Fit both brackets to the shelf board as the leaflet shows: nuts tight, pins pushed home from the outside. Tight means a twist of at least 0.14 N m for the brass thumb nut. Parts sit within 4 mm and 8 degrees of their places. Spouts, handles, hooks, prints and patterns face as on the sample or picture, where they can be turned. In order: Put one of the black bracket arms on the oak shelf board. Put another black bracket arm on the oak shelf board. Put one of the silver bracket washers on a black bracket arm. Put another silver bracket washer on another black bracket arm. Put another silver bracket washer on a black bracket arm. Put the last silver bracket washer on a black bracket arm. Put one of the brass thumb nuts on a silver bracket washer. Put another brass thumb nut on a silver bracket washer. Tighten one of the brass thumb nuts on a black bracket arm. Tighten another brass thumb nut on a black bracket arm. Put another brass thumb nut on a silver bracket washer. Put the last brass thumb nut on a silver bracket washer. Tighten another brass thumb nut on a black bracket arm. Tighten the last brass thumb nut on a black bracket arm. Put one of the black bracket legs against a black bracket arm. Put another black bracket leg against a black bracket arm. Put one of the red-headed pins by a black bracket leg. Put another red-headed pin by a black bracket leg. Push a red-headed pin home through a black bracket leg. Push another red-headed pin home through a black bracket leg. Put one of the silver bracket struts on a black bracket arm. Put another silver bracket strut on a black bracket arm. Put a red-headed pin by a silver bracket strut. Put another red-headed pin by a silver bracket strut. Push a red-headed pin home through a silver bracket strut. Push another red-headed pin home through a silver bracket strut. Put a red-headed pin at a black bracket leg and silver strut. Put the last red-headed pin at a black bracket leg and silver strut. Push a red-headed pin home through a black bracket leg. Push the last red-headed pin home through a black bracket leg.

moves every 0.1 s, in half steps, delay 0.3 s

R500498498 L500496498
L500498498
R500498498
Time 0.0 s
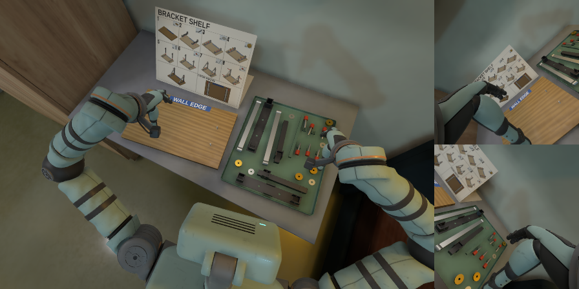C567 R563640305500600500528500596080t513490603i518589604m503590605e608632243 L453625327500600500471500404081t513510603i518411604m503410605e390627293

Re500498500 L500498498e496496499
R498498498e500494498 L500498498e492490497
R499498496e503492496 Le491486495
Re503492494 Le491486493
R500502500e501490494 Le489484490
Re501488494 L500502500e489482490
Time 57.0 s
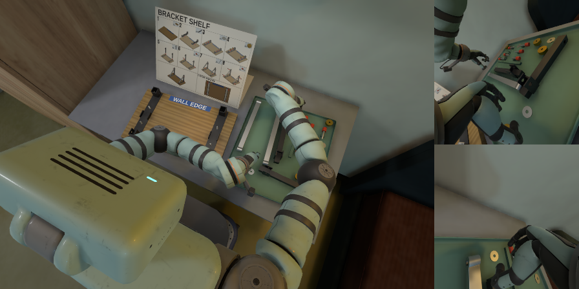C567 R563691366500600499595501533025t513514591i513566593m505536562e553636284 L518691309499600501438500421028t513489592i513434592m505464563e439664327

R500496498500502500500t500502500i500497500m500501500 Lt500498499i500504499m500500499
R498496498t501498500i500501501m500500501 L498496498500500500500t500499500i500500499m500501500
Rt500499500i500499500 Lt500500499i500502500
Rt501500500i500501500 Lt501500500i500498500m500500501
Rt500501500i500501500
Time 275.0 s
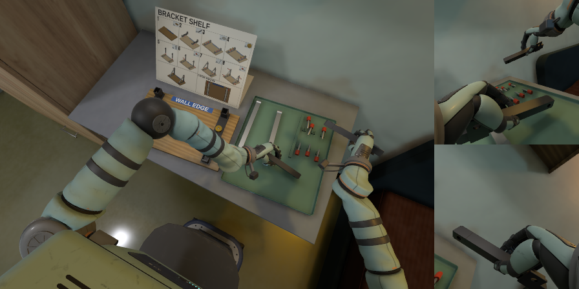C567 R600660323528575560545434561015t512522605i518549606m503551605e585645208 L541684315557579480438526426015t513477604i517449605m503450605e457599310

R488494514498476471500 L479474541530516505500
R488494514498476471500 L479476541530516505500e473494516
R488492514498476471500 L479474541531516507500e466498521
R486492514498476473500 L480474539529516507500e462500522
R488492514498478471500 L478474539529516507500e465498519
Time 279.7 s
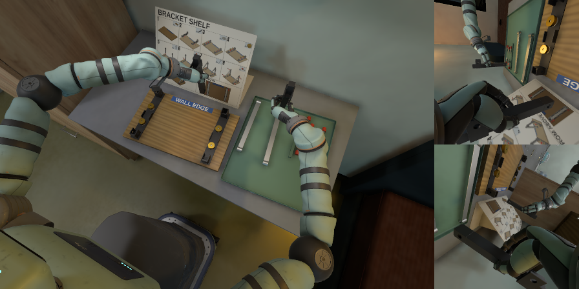C567 R543656357531534589406497534015t513522605i518549606m503551606e537632240 L470655385525574562407500538015t512477604i517450605m503450605e374606336

B487553500
B488547500
B490539500
B493530500
B495521500
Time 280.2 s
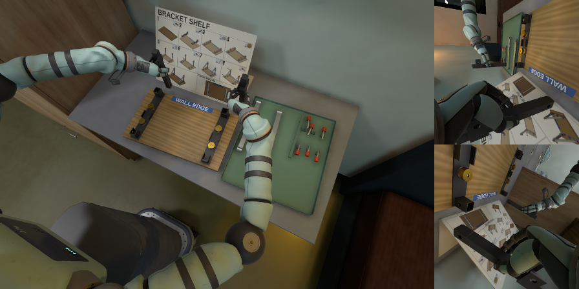C567 R508655365531534589406498534015t513522605i518549606m503551606e504632247 L436655393526574562407501538015t512477604i517450605m503450605e341607343

B497511500
hold
hold
hold
hold
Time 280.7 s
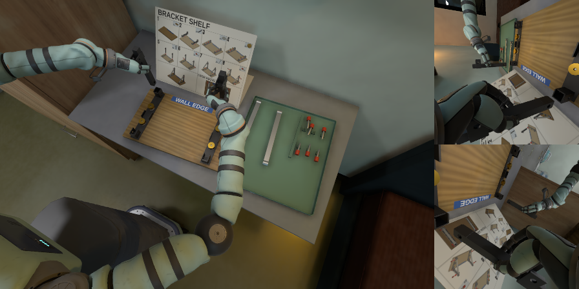C567 R493655368531534589406498534015t513522605i518549606m503551606e489632251 L421655397526574562407501538015t512477604i517450605m503450605e326607347

hold
hold
hold
hold
hold
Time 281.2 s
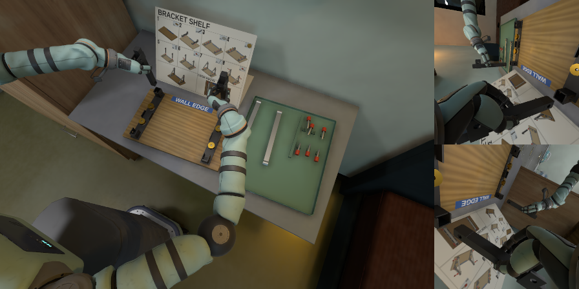C567 R494656368531534589406498534015t513522605i518549606m503551606e489632250 L422655396525574562407500538015t512477604i517450605m503450605e326606347

R497510493502502498500 L500512490504500501500
R498524490503504496500 L500528486506502499500
R497524491 L500528488
R497516495 L499520494502500500500
R498508498 L499512496
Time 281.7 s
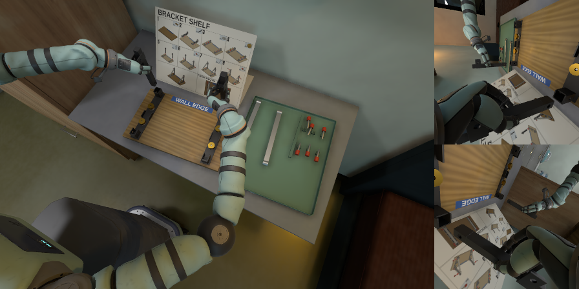C567 R494657368532533589406498535015t513522605i518549606m503551606e489633250 L422656396525574563407500538015t512477604i517450605m503450605e326606347

R498502498t500515496
Lt499487496i500506498m501506497
hold
L496496497
hold
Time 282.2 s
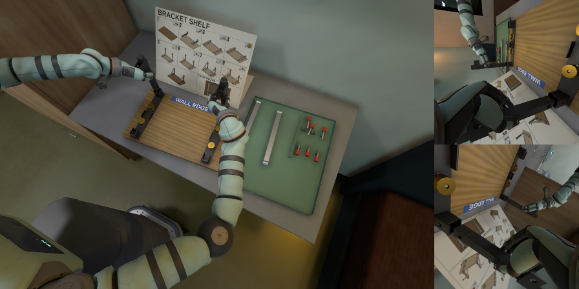C567 R494662367533532589407498536015t512522605i518549606m503551606e489636249 L423662395526572564408499538015t512477604i517450605m503450605e326609347

hold
hold
R497496495501502504500 L497496495498498498500
R497496495503502507500
R498496498503502505500 L499496496
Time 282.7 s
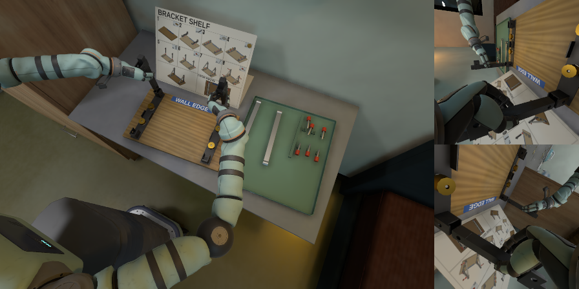C567 R494662367533532589407499536015t512522605i518549606m503551606e489636249 L422662395526572564408499538015t512477604i517450605m504450605e326609347

hold
R496494497t502514496m500497498
hold
R496494497500500500500 L497496495
hold
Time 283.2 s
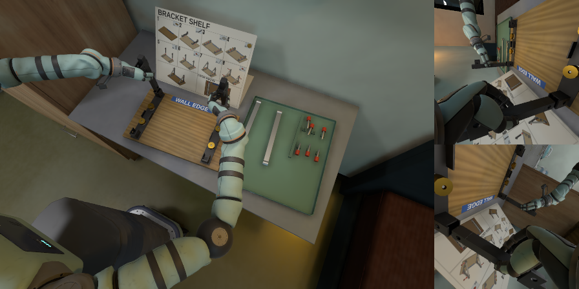C567 R495662367533532589407495537015t511522605i518549606m503551606e488638249 L423662395526573563407500538015t512477604i517450605m504450605e326609347

hold
R498502498 L496500497498500498500
R498506498500500502500 L497506495
R496508497 L497508495500498498500
R496506497 L497506495
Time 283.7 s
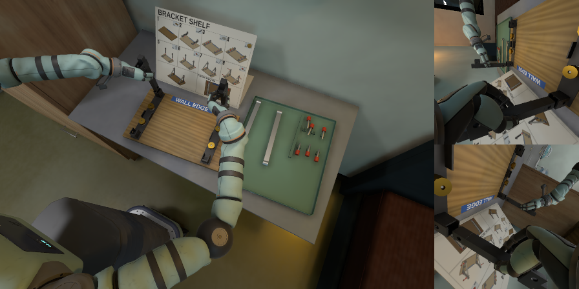C567 R494662367533532589407495537015t512522605i517549606m503551605e488638249 L423662395526573563407501538015t512477604i517450605m504450605e326609347

R499508496 L499506496
R498510498t504514496 L498506498
R500510500 L500504498
R502510500498500500500 L500502498
hold
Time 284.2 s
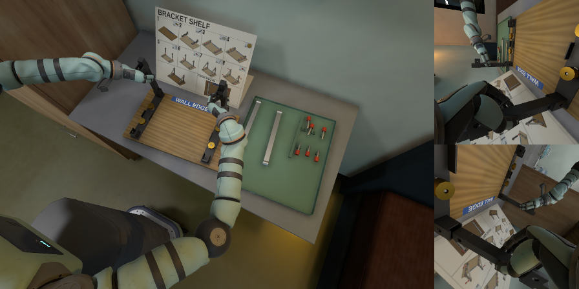C567 R494664367533532589407494537015t510523604i517549605m503551605e488640249 L422665395527573563407502537015t512477604i517450605m504450605e326611347

Rt507514497
Lt501487497
hold
hold
Rt509514496m500497499
hold
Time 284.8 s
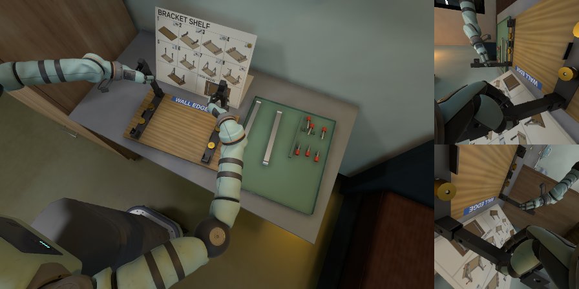C567 R494665367533532589407494537015t509523604i517549605m503551605e487640250 L422666395527573563407502537015t512477604i517450605m504450605e327612347

L502498500
hold
hold
hold
R500498500496502501500
R502490500493502503500
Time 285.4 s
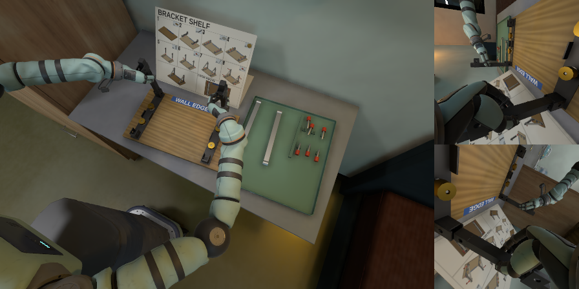C567 R494665367533532589407494537015t510523604i517549605m503551605e487640250 L422666395527573563407502537015t513477605i517450605m504450605e327612347

R502488498495502503500
R500488498
hold
R495492495500500500500 L497494495
Rt501515496i500488495m500499500
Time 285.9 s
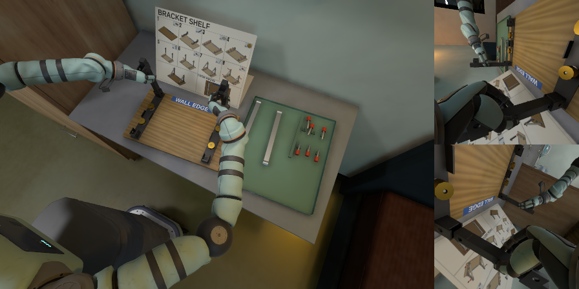C567 R495664367534536587408494538015t513522604i517549606m503551605e488637250 L423666395526573563407502537015t513477605i517450605m504450605e327612347

hold
hold
Rt500514496 L499510496
L499524496500502502500
L499528496497502504500
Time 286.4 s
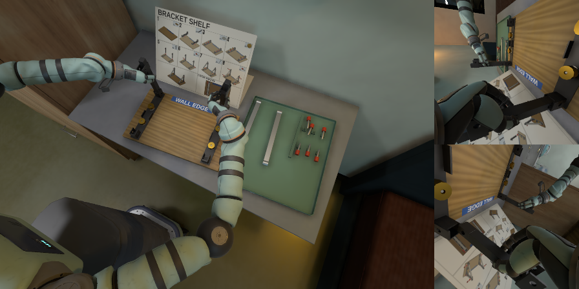C567 R495663367534536587408493538015t516522604i519550606m503550605e489637249 L423666395526573563407502537015t513477605i517450605m504450605e327612347

L499524496
L499516496500500502500
Rt500514497 L499504496
hold
L498500498
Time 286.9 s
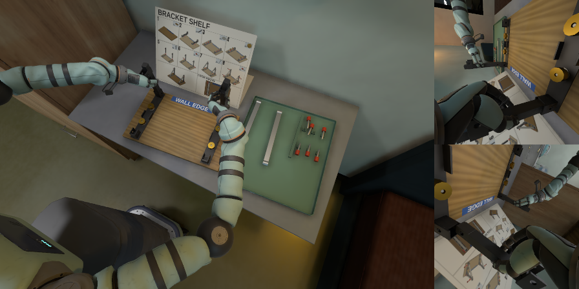C567 R495663367534536587408493538015t515522604i519550605m503550605e489637249 L423673395526574562407500538015t512477605i517450605m504450605e328617347

hold
hold
L496500497
hold
hold
R498494500503498490500 Lt501493498i500503499m500503499
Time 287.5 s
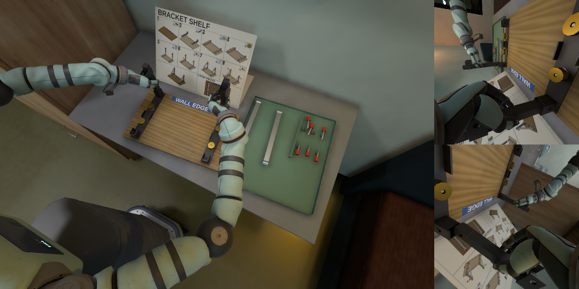C567 R495663367534536587408493538015t514522605i519549605m503551605e488637250 L423673395525574562407500538015t512477605i517450605m504450605e329617347

R498492502508498485500 Lt501500500i500501500m500501500
R496492501508498487500t500515496m501498499 Lt500501500i500499500m500499500
Lt500501500i500498500m500498500
Lt500502500i500497500m500497500
Lt500503500i500497500m500497500
Lt500507500i500491500m500490500
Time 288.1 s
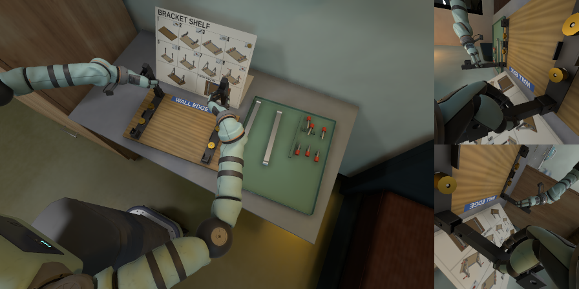C567 R495662367535529589407499537015t514522605i519549605m503551606e488638249 L423673395525574562407500538017t512479605i517449605m504449605e329617347

Lt501504500
Li500493500
hold
hold
hold
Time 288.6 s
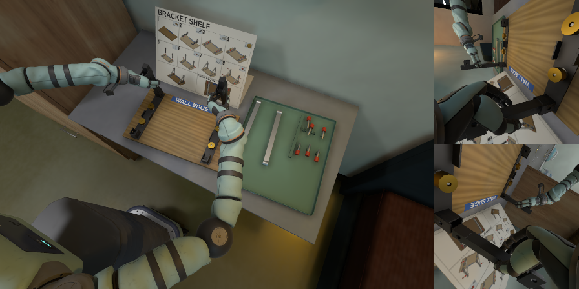C567 R494662368535529589407499537015t512522605i519549605m504551606e488638249 L423674395525574562407500538031t512484605i517441605m503440605e329618347

hold
R496494497
L497496495
Rt503515496 L495496495
hold
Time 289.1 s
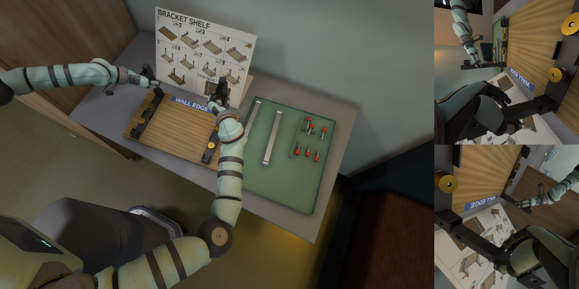C567 R495662367535529589407499537015t512522605i519549605m504551606e488638249 L423674395525574562407500538034t513484605i518438605m503438605e329617347

L497496495
hold
hold
hold
hold
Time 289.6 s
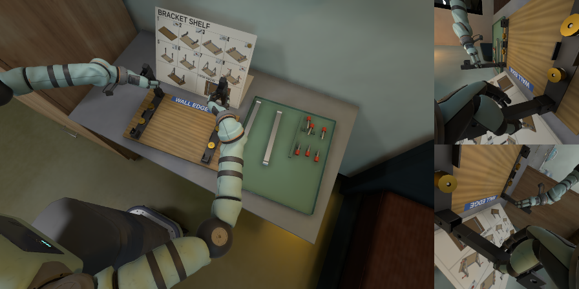C567 R494662367535529589407499537015t513522605i519549605m504551605e488638249 L423674395525574562407500538034t513484605i518438605m503438605e328617347

R498500498504502503500
R499506496503502505500
R499508496501502504500
R498504498
R496506497
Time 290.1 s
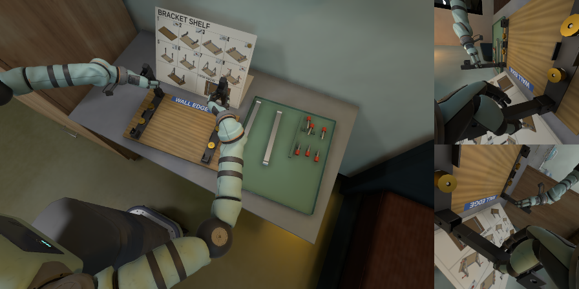C567 R494663368535528589407498537015t513522605i519549605m504551605e488639249 L423674395525574562407500538034t513484605i518438605m503438605e328617347

R496506497
R496502497
R496500497
hold
hold
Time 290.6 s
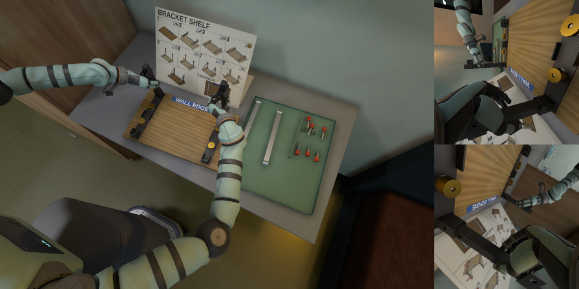C567 R495666367535529589408496538015t513522605i519549605m504551605e487641249 L423674395525574562407500538034t513484605i518438605m503438605e328617347

hold
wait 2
R498508498
R498522498
R498526498
R496524497
